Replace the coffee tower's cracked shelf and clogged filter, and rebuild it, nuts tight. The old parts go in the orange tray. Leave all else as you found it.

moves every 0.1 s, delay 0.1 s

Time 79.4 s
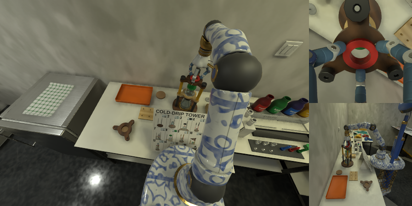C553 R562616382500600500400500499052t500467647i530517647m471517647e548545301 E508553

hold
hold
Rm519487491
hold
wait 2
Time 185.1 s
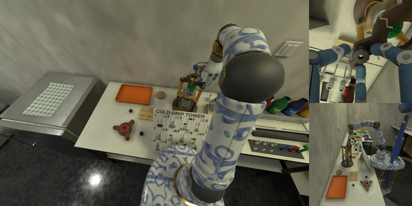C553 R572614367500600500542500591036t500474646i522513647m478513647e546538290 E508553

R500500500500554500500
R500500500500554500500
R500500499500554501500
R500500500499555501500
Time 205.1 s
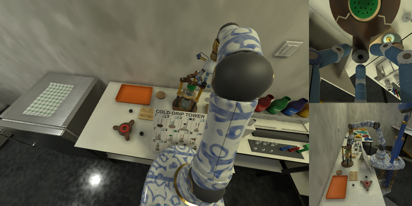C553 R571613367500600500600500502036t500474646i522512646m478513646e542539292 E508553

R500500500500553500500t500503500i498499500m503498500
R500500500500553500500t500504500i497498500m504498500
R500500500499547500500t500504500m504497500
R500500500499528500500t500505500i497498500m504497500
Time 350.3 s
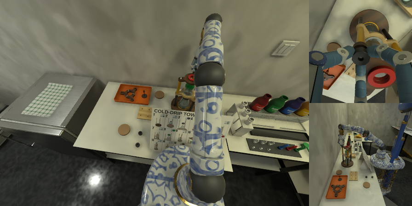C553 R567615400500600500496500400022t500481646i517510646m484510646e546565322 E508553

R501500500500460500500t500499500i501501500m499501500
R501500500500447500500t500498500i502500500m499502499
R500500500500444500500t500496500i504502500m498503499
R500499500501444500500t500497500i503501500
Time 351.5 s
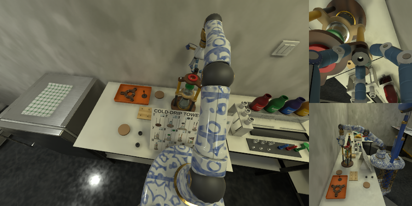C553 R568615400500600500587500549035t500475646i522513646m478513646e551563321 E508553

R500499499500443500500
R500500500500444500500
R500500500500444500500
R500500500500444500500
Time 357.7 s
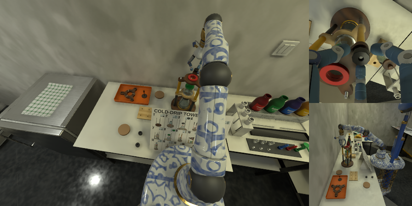C553 R567615400500600499600500491036t500474646i523513646m478513647e550564321 E508553

R500500500500444500500
R500500500500443500500
R500499500500444500500
R500499500500444501500
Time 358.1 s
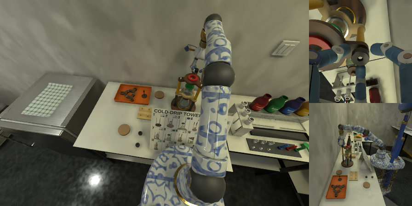C553 R568616400501600499575500567036t500474646i523513646m478513647e552563320 E508553

R500500500500444501500
R500500500500444500500
R500499499500444500500
R500500500500444500500
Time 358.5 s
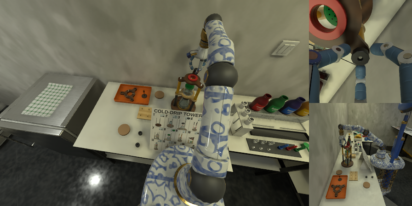C553 R568616400500600499502501600036t500474646i523513646m478513647e554563320 E508553

R500500500500444500500
R500500500500444500500
R500499499500443500500
R501500500500443500500
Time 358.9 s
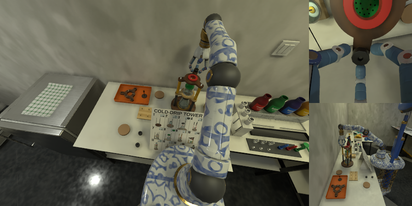C553 R567616400500600499429501570036t500474646i523513646m478513647e556564320 E508553

R500500500500444500500
R500500500500444500500
R500499500500444500500
R500500500500444500500m501499500
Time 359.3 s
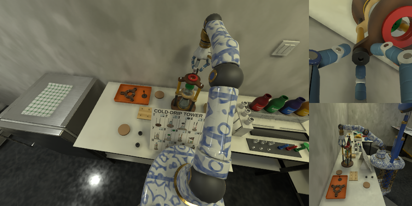C553 R568616400500600499400500505036t500474646i523513646m478513647e558564319 E508553

R500500500500444500500t500504501i496498501m505497500
R500500499500444500500
R500500500500460500500t500504500i496498500m505497500
R500500500500483500500t500506500i495497500m505497500
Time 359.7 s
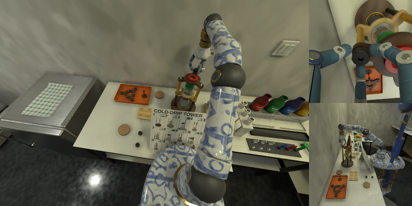C553 R567616400500600499435500424030t500477647i521512647m481511647e560564319 E508553

R500500500500513500500t500506500i495497500m501500500
R501499499500539500500i495497500
R500500499500554500500t500509496i489494494m512492494
R500500499500557500500t500520488i475486483m528483482
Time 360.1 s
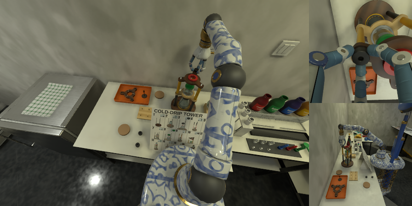C553 R568616400500600500435500424025t500480648i518510648m482511648e560564319 E508553

R500500500500557500500t500530480i464480469m538478468
R500499500500558500500t500531479i464479468m538479467
R500499499500558500500
R500499499500557500500t500529481
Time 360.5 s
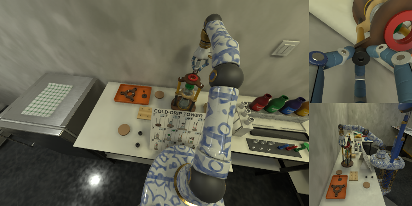C553 R568616400500600499400500497020t500482646i516509646m484508646e558564320 E508553

R500498499500557500500m537480469
R499498500500558500500i464479469
R499499500500558500500
R499499500500557500500
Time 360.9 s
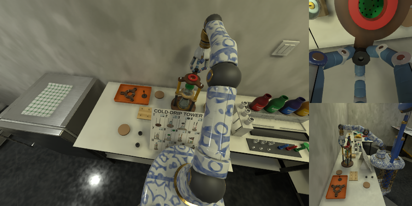C553 R568616400500600500431500572020t500482646i516509646m484508646e556563320 E508553

R499499500500558500500
R500499500500556500500
R500499500500540500500
R500499500500519500500
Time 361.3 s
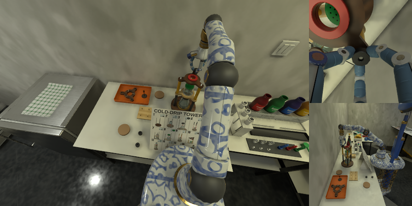C553 R568616400500600500517500599020t500482646i516509646m484508646e554563320 E508553

hold
hold
R500499500500510500500m538481469
R500499500500520500500
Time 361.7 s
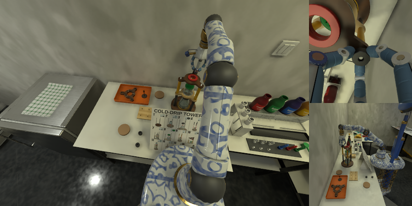C553 R568616400500600500533500594020t500482646i516509646m484508646e553563320 E508553

R500499500500525500500
R500499500500525500500
R500499500500525500500
R500499500500525500500
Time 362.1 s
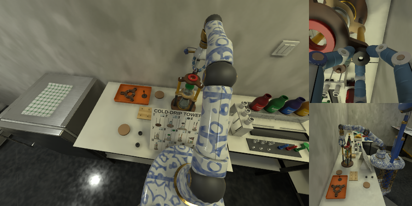C553 R568616400500600500562500579020t500482646i516509646m484508646e552562320 E508553

R500499500499525500500
R500499500500525500500
R500499500500525500500t500527483i465481472m535482472
R500499500500526500500t500528482i465481470m536482471
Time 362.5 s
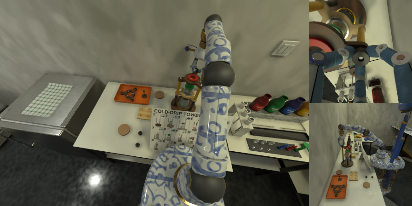C553 R568616399500600500586500551020t500482646i516509646m485508646e551563320 E508553

R500499500500526500500t500527483i465481471m535482472
R500499500500525500500t500522487i470484478m530486479
R500499500500525500500t500525485i467482474m533484475
R500499500500525500500t500522487i470484478m530485479
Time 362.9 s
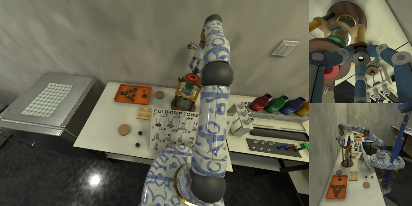C553 R567616400500600500599500516020t500482646i517509646m485509646e550563320 E508553

R501499500500525500500t500525485i467482474m533483475
R501499500500525500500t500528482i463481470m535481471
R501499500500525500500t500529481i462481468m536480469
R501499500500526500500
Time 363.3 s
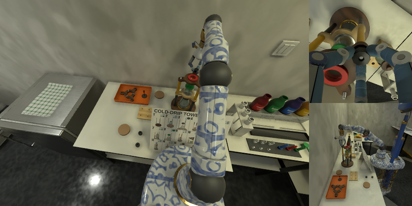C553 R567616399500600500599500485021t500482646i517508646m485509646e549563320 E508553

R501499500500526500500
R501499500500525500500m536479470
R501499500500525500500
R501499500500526500500
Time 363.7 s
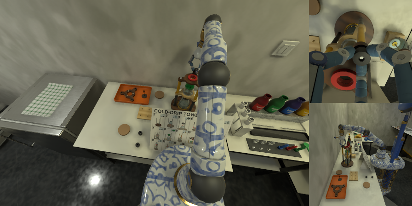C553 R567616400501600500584499446020t500482645i518508646m486510646e548563321 E508553

R502499500500526501500
R502499500500526500500i460484468m533477471
R502499500500525500500i459485467m532475470
R501499499500525500500t500528482i459488468m532473470
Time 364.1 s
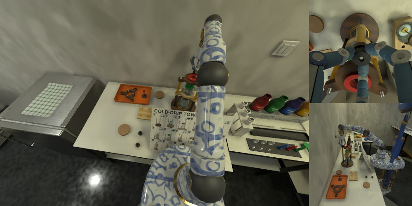C553 R567616400500600500559500419020t500483645i519505646m488513646e547563321 E508553

R501499499500526500500t500527483i458490469m530470470
R501498499499526500500
R502498499499526500500i456494469m527467470
R502498499500524500500
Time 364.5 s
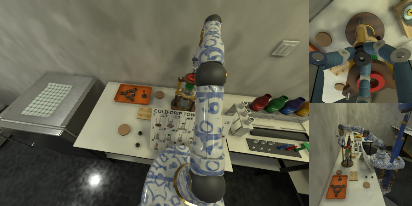C553 R567616400500600500526500403020t500484645i520502645m491516645e546564322 E508553

R501498499500515500500t501527483i456496469m526465470
hold
Rt501527483i455497469m525463469
R500499499500500500500
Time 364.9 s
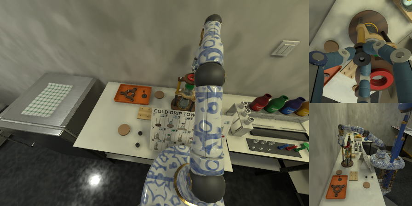C553 R567616400500600499504499400020t500484645i519502645m491516645e546565322 E508553

Rt501527483i455499469m525462469
Rt501527483i454500469m524461468
Rt502527483
R499499500t502527483i454501469m524460468
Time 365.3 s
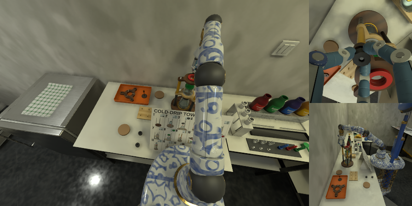C553 R567616400500600499505499400020t500484645i519502645m490515645e546565322 E508553

Rt501521488i460495474m522467475
Rt500507497i485498494m510489494
R499499500501500500500t500499500i501500500m501500500
Rt500499500i501501500m499500500
